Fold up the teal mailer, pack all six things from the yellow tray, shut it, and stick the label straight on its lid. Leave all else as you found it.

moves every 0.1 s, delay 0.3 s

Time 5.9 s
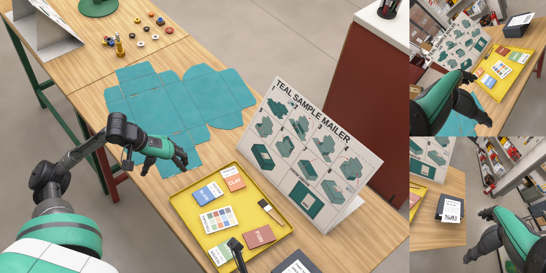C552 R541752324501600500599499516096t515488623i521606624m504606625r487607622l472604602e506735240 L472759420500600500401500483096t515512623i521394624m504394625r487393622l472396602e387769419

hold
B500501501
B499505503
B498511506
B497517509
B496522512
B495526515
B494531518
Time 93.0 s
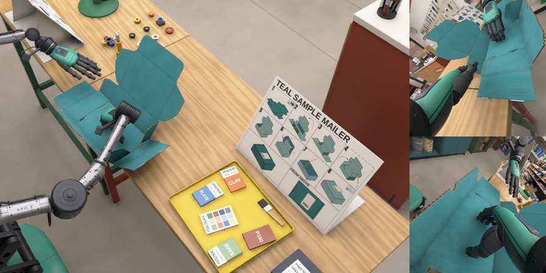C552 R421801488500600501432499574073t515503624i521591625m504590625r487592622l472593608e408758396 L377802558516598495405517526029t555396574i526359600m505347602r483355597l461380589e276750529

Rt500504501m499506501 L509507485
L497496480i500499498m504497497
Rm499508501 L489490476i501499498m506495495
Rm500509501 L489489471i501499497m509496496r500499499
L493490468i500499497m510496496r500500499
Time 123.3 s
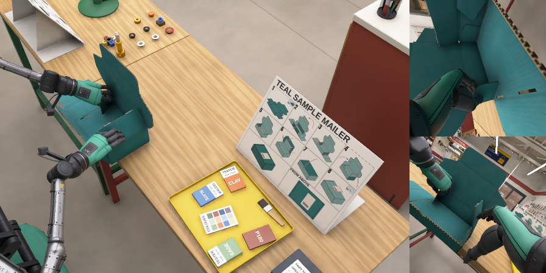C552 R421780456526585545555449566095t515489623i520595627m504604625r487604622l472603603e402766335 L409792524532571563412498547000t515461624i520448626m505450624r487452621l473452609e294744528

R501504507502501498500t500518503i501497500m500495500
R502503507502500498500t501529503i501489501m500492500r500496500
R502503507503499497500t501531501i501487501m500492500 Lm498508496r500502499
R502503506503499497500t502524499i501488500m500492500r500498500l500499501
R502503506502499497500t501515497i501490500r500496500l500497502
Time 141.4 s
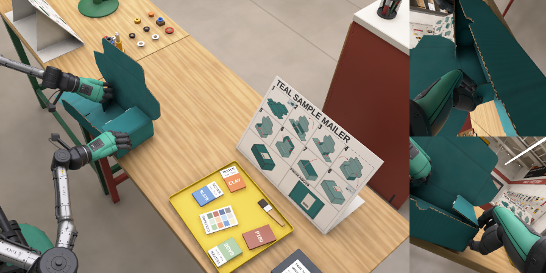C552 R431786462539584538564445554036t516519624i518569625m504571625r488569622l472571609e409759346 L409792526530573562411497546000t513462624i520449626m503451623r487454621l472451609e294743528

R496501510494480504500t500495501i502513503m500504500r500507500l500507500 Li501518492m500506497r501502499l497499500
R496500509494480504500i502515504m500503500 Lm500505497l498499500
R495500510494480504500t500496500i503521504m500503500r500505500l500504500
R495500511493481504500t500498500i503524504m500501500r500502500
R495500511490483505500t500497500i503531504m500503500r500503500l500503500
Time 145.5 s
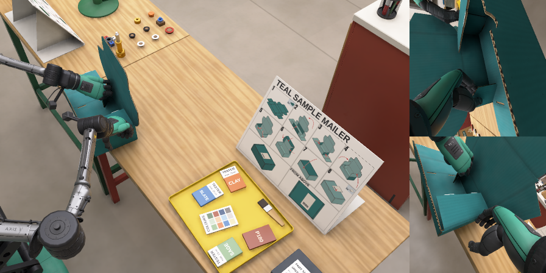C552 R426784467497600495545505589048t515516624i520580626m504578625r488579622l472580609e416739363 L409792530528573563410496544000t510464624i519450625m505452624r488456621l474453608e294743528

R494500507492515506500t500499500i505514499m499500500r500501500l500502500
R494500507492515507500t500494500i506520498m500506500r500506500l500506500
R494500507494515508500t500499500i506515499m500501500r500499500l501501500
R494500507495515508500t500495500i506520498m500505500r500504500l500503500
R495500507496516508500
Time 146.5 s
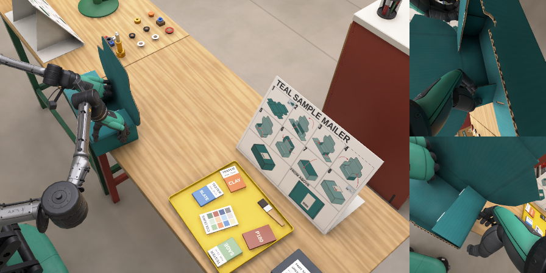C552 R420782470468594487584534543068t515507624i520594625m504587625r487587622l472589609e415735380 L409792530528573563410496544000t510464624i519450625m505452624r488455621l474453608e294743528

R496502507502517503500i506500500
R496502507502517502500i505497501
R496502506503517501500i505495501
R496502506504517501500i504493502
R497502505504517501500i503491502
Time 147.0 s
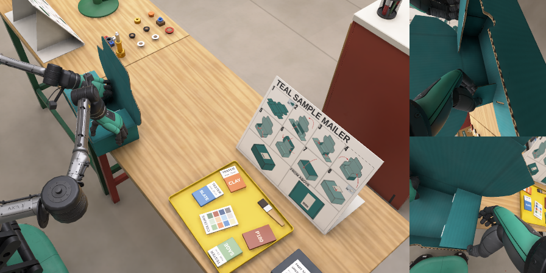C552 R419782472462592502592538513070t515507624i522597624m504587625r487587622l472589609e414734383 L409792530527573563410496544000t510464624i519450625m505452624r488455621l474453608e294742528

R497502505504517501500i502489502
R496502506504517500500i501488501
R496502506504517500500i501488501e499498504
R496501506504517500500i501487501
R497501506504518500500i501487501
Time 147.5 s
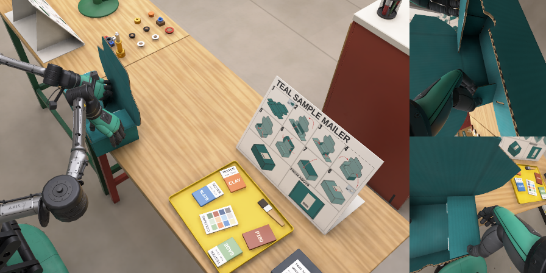C552 R418782475467592520592537484068t515507624i523594625m504587625r487587622l472589609e414735384 L409792530528573563411496544000t510464624i519450625m505452624r488455621l474453608e294742528

R498501507503518500500i500487500
R498501507503517499500i500487500
R498501507503517499500i500486500
R498501507502518498500
R498501507502518498500i500486500 L502507494497501502500
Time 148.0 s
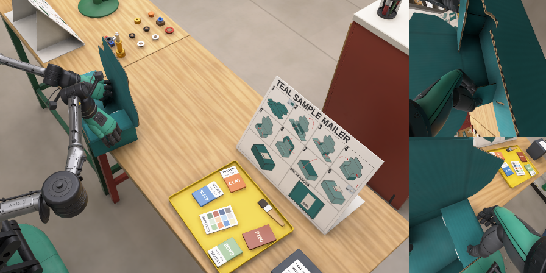C552 R418782477478591535582537456066t515507624i522589625m504587625r487587622l472589609e414735387 L409792530528573563411495545000t509464624i519450625m505452624r488455621l474453608e294742527

R498500506502513498500
Ri500486500
hold
L502508493
Rt500501500i500489500m500499500l500501499
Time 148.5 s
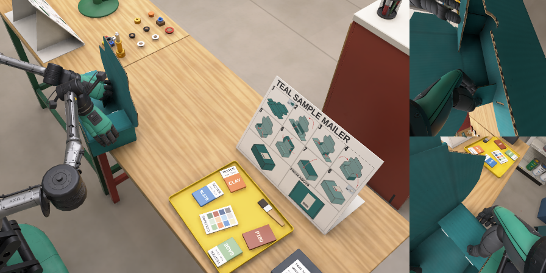C552 R418782479492591541569535437065t515507624i522588625m504587625r487587622l472589609e412735392 L409792530528573562411495545000t509464624i519450625m505452624r488455621l474452608e294742527

R498501504498499498500t500504500i499495500r500495500l500496500
R498502505494499493500t501509500m500498500l500495500e494492516
R497503506491499489500t501510500i500494500m500498500l500497499
R497505505490499488500t501507500i500494500
R498505504490499489500t500504500i500493501
R498506503490499489500t499500500i501494500e489495520
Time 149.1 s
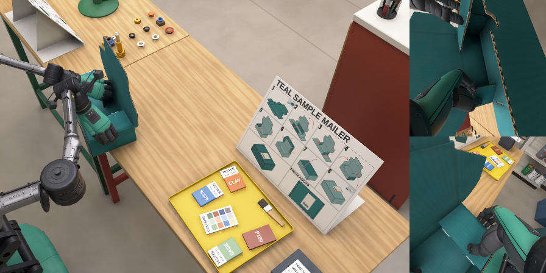C552 R417783479500594533572523434059t515514624i520589625m504586625r488582622l473582611e410733397 L409792530528573562411495545000t509464624i519450625m505452624r488455621l474452608e294742528

R499509502493499492500t500504500i501491501m500497500e491494515
R500512500t500505499i501491500
R501515498t501511499i500487500m500493500r500497500l500498500
R501517497t500511498i500486499m500493499r500495500l500496500
R501515497t500511498i500485499m500493499r500494500l500495500
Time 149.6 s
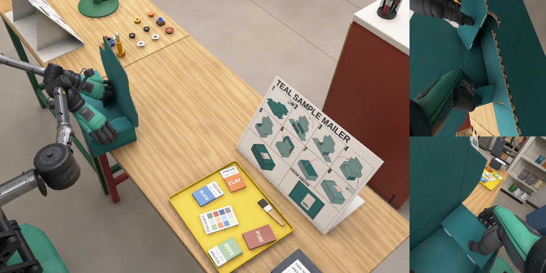C552 R417787479515597520574502433053t516519624i521589625m504584625r488582622l473583609e406731405 L409792529528573562411496545000t509464624i519450625m505452624r488455621l474452608e294742527

R500514497t500510498i500485499m500493499r500494500l500494500
R500514498499499501500t500510498i500485499m500493499r500495500l500495500
R500513498497499502500t500510498i500485499m500493500r500495500l500495500
R500512499496500502500t500509498i500484498m501493499r500496500l500495500
R500511499497500501500t500508498i500484497m501493499r500496500l500495500
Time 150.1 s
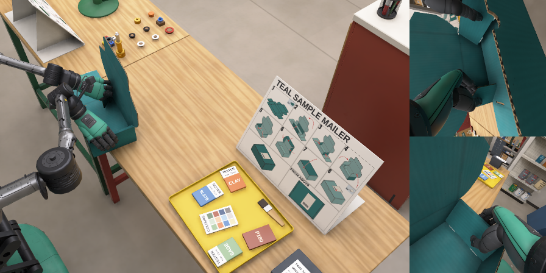C552 R418793477515597519574502433030t516531622i521579625m504575624r488574622l473576609e407734404 L409792529528573562411495545000t509464624i519450625m505452624r488455621l474452608e294742527

R500510499499499500500t501508498i500483497m500493499r500495500l500495500
R499509499499499500500t501507498i499484497m500494499
R499508498500499501500t500509497i499484497m500495499r500497500l500497500
R500508497502499504500t500511496i499483497m500495499r500498500l500498500
R501507497504500506500t499512496m500494499r500498500l500498500
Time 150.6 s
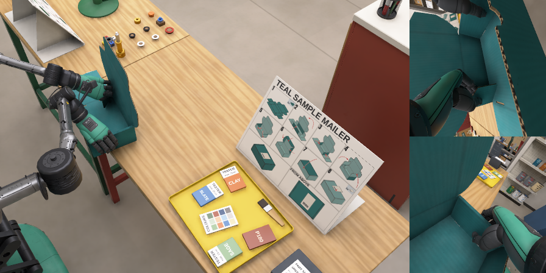C552 R418796475516597515574498433017t517538621i521572625m504567624r488567622l473569609e407736404 L409792529528573562411495545000t509464624i519450625m505452624r488455621l474452609e294742527

R501507496504500507500t499513496i500482496r500498500l500498500
R501507496504500507500t499515494i499482495m500494498r500498500l500498500e506500488
R501507496503500506500t499518493i499482495m500494499r500498500l500498500
R500507497502499505500r500498500l500498500
R500507498
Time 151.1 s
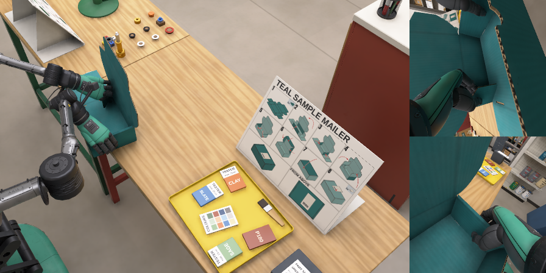C552 R418796474509597522574508433014t518538622i522569625m504564624r488564622l473566609e409736399 L409792529528573562411496545000t509464624i519450625m505452624r488455621l474452609e294742527

R500507499500500503500
R499507499500500503500t498520492
hold
Rt498521491i499482495m500495498r500499500l500499500
hold
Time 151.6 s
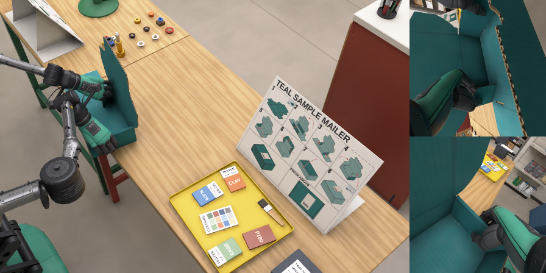C552 R418796474506597525573513433013t518537622i521568625m504563624r488562622l473564609e410736397 L409792529528573562411496545000t509464624i519450625m505452624r488455621l474452609e294742527

hold
hold
hold
R499506499
R499505499t498519492
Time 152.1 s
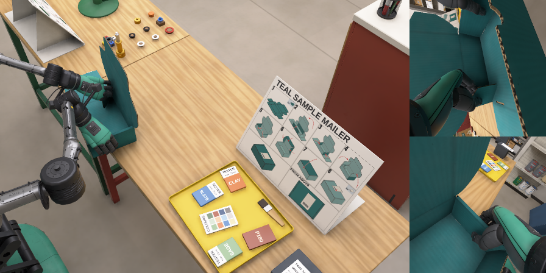C552 R418796474505597525573513433012t517538622i521568625m504563624r488561622l473563609e410736397 L409792529528573562411495545000t509464624i519450625m505452624r488455621l474452609e294742527

R499503499
R499502499
R500501499t498519492i500481495m501494499r500499500l500499500
R500500500
hold
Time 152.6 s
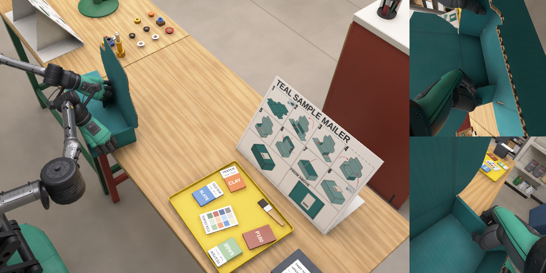C552 R418796474505597525573513433011t517539622i521568625m504563624r488561622l473563609e410736397 L409792529528573562411495546000t509464624i519450625m505452624r488455621l474452609e294742527

Rt499518492i499481494m500493497r500498500l500498500
Rt500515494i499480494r500497500l500498500
R499500501m500493498l500498500
hold
Rt500516493i499481493 Ll501500500
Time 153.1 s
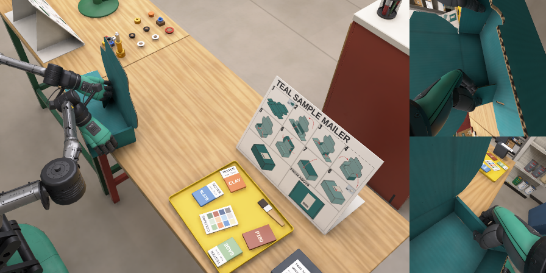C552 R418796473505597524573513433006t515543621i521566625m504561624r488559622l473561609e410735397 L409792529528573562411495546000t509464624i519450625m505452624r488455621l474452609e294742527

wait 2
R499502503499499498500 Ll498499501
R498503504497499496500
R497504505496499496500
R496505506496499496500
R496507507497499496500
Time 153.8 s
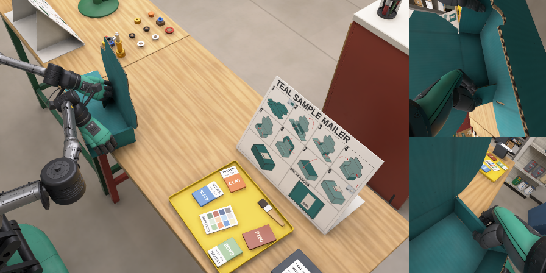C552 R418796473507597523573510433005t515542622i521565625m504560625r488558622l473560609e410735398 L409792529528573562411495545000t509464624i519450625m505452624r488454621l474452609e294742527

R496508507497499497500
R496507506498499499500t500513494i499479492m501493496
Rt503517492i499481494m500493497 Lr500503498l499500500
R498507505500498501500
hold
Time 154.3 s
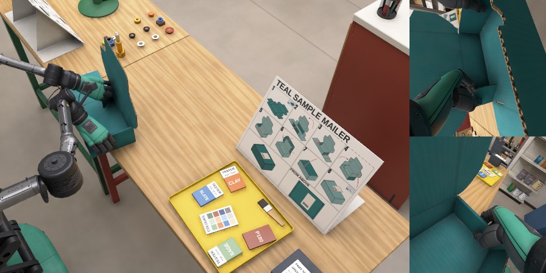C552 R418796474515598516573500432004t516545621i521567626m504561625r488558622l473560609e407735403 L409792529528573562411495545000t509464624i519450625m505452624r488454621l474452609e294742527

hold
hold
R501504503 L504505492498499501500
R505502501500497502500 L505504487498498501500
R510502498501495501500 L507503483498497501500
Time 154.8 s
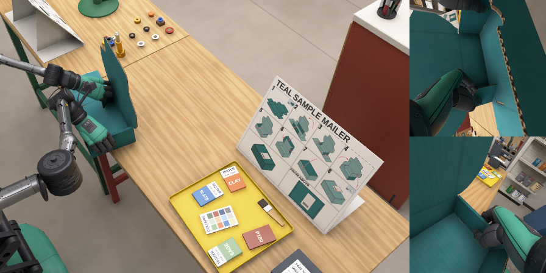C552 R418796474516598515574499433004t516546620i520568626m503562625r488558622l473560609e407735403 L409792529528573562411495545000t509464624i519450625m505452624r488455621l473452609e294742527

R513503496501495501500 L508503481498496501500
R514503496501494501500 L509503480498496501500
R515503496501494501500t502515492i500479493m501492497 L509503480498496501500
R516503496501494501500e505495487 L509503479499496501500
R516503495501493501500 L510503478499495501500
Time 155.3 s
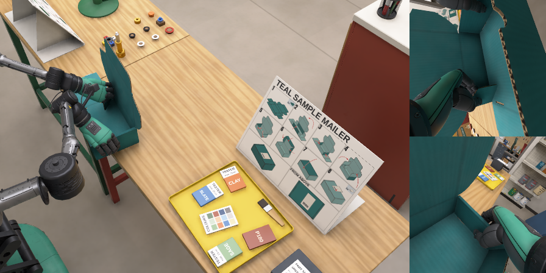C552 R423796471514598516578499437004t515546620i520568626m503562625r488558622l473560609e410735398 L411792525523574564408495539000t509464624i519451625m505452624r488455621l473452609e298743526

R516503495501493502500 L510503478498495500500
R515503496501494502500 L509503478498496500500
R514503497501494501500 L509503479498497501500
R512503498501494501500 L509503481498497501500
R509503499501495501500r500497499 L508503482498497501500
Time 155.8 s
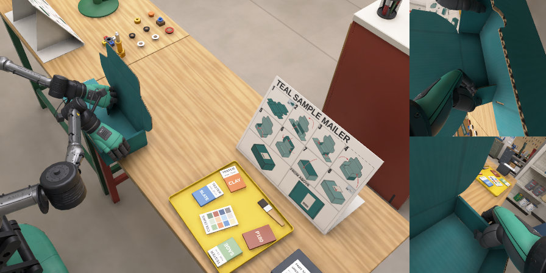C552 R431796467512598517583499445004t515546620i520567626m503562625r488558622l473560609e413733390 L414792519516574566405495529000t509464624i519451625m505452624r488455621l473452609e305744523

R507503500501496501500t502511495i501484496m501494498r500498499 L507503483499498501500
R504503502501497501500t501504498i500495499m500498499r500499500 L505505486
R501503503t500499500i500501500m500501500r500501500l500501500 L504507489
Ri499501500m500501500r500502500l500502500 L503508490
R499503503t500498501i500501500m500501500r500502500l500503500
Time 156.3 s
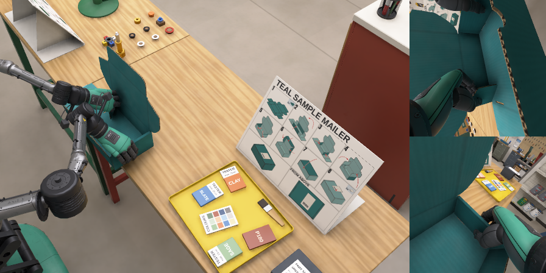C552 R437796464511598518587499450005t515545620i520568626m503563625r487558622l473560609e414733385 L416792515512573567403494524000t509464624i519451625m505452624r488455621l474452609e310745521

R500503502t500497500i500500499m500501499r500502500l500503500
Rt500490501i500503499m500504499r500507500l500507500
R501502501t500485503i501502499m501504500r501508499l500509500
Rt500485503i502501499m501504500r501507499l500508500 L502507494
R501501501t500489503m502502501r500506499
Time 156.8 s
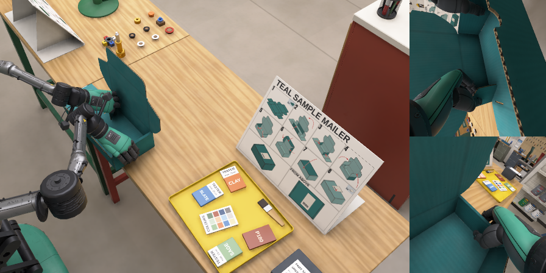C552 R437796464511598518587499451015t515542620i519574626m503569625r487563622l473564609e414733385 L416792515513573567403495524000t509464624i519451625m505452624r488455621l474452609e310745521

R501501501t500493501i502497500m501501500r500503500
Rt500496501m501500500r500501500
Ri501495500m500499500
Ri501495500m500498500r500499500
Ri501494500
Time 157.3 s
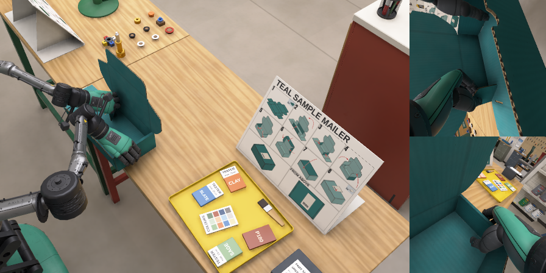C552 R437796464511598519587500451036t515524624i521577625m504573625r488571621l473572609e414733385 L417792514513573567403495525000t509464624i519451625m505452624r488455620l474452609e311745521

R501498501t500502500i500498500m500499500r500498500l500499500
R502481500t501506499i499497500
R504463498t500498500i499493500m499499500r500501500l500501500e500483493
R509456492t500497500i499492499l500502500e500478487 Le502499499
R513460488500496500500i500492499m500499500e500480482
R510476491498478497500i500497499
R505493496496459493500i500501500 L501507497498500501500
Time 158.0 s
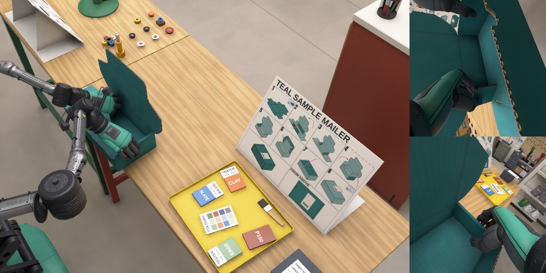C552 R439784462511598519587500451032t515525624i521572626m504571625r488571621l473573609e414727381 L417792514513573567403495525000t509464624i519451625m505452624r488455621l474452609e311745521

R501501499495450491500
R501501500495448490500e499504453
R501501500495447490500
R500502500495448491500i500501500e494506459
R501500500497452491500
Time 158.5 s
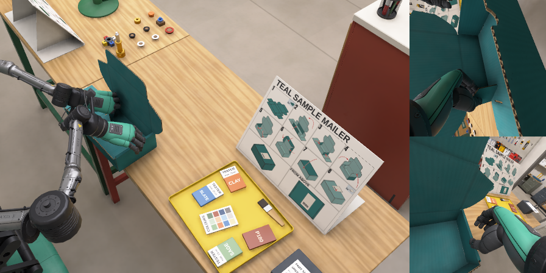C552 R441777460510598518597487518033t515523624i521570625m504571625r488571621l473573609e414725361 L417792513513573567403495525000t509464624i519451625m505452624r488454621l474452609e311744521

R500501500497456492500e494498478
R501503500496459493500
R503500501497463494500
R503500501498466495500
R502500501498466494500
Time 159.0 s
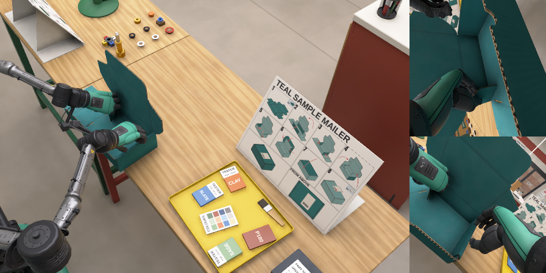C552 R440778460511598517546480586033t515523624i521571625m504571625r488571621l473573609e412726347 L417793513513573567403495525000t509464624i519451625m505452623r488454621l474452609e311744520

R501500501497463494500e505522509
R500501501497461493500e507527517
R501502501496457493500
R501501501495452492500
R501500501493463494500
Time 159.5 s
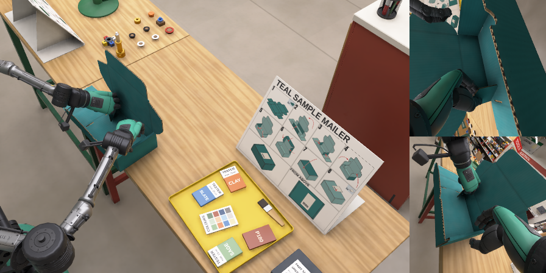C552 R441777460511598518480484597033t515523624i521571625m504571625r488571621l473573609e413734350 L417792513513574567403495525000t509464624i519451625m505452623r488454620l474452609e311744521

R502501500489483498500
R504501500486496500500
R504501500486499501500
R504500500486499501500 Lt508468486
R504501500486499500500
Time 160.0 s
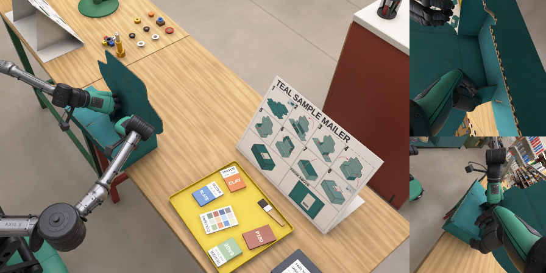C552 R442778459510599508435500576033t515523624i521571625m504571625r488571621l473573609e416735367 L417792513513573567403495525000t509464624i519451625m505452623r488454620l474452609e311744520

R503504500490499500500
R501510500
R501512500e500500500
R501511500
R501509500
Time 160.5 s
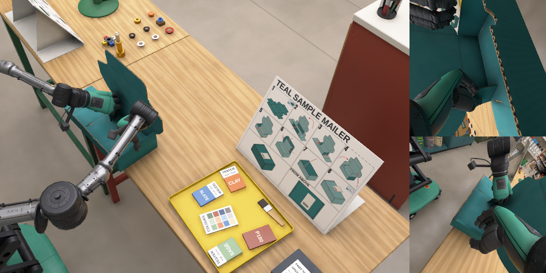C552 R442779458508599489434514574033t515523624i521571625m504571625r488571621l473573609e415733377 L417793513513574567403495525000t509464624i519451625m505452623r488454620l474452609e311744520

R501509500
R501507500
hold
hold
R501500501
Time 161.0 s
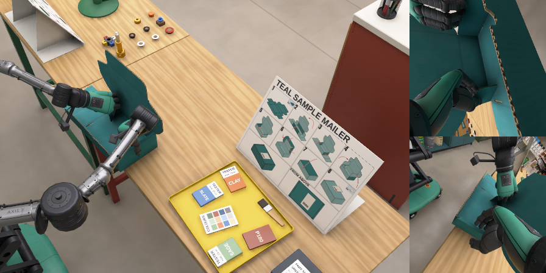C552 R442784458508599489434514574033t515523624i521571625m504571625r488571621l473573609e415734377 L417793513513574567403495525000t509464624i519451625m505452623r488454620l474452609e311744521

hold
R500500502
R498499506
R497497509499499500500
R499490506499499499500
R504486500499499498500
R509489493498500499500
